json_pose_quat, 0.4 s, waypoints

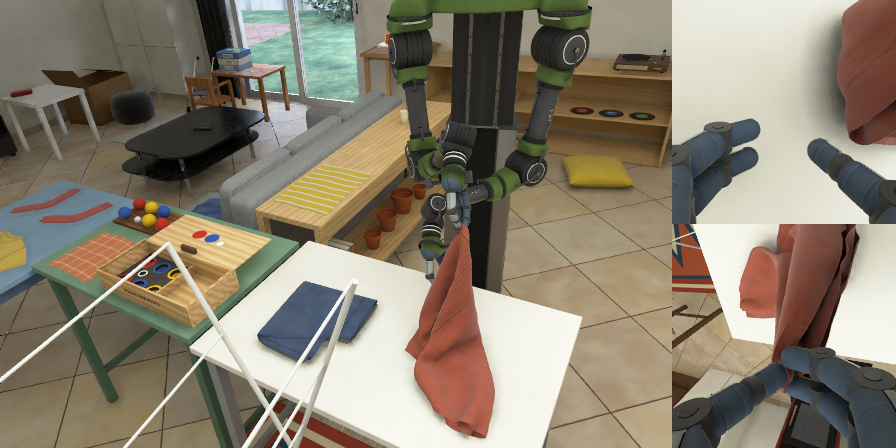R 609 19 1151, 43 20 -88, -90 22 -38, 0, tips 0 -6 141, 12 7 144, -12 7 145. L 496 -40 862, 32 32 -89, 92 -32 22, 35, tips 0 26 145, 12 -26 146, -12 -26 146. Base. Camera 1729 155 1852, -79 -33 -52, -34 94 -9
{"right": {"position": [0.609, 0.019, 1.151], "rotation": [0.235, -0.623, 0.743, -0.062], "gripper": 0.000, "thumb": [0.000, -0.006, 0.141], "index": [0.012, 0.007, 0.144], "middle": [-0.012, 0.007, 0.145]}, "left": {"position": [0.496, -0.040, 0.862], "rotation": [0.032, -0.778, -0.584, -0.229], "gripper": 0.035, "thumb": [0.000, 0.026, 0.145], "index": [0.012, -0.026, 0.146], "middle": [-0.012, -0.026, 0.146]}, "base": [0.000, 0.000, 0.000]}

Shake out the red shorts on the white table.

{"right": {"position": [0.609, 0.020, 1.152], "rotation": [0.236, -0.623, 0.744, -0.061], "thumb": [0.000, 0.014, 0.130], "index": [0.012, -0.010, 0.136], "middle": [-0.012, -0.011, 0.135]}, "left": {"position": [0.533, -0.075, 0.847], "rotation": [0.093, -0.811, -0.501, -0.289], "gripper": 0.034, "index": [0.012, -0.025, 0.147], "middle": [-0.012, -0.025, 0.147]}}
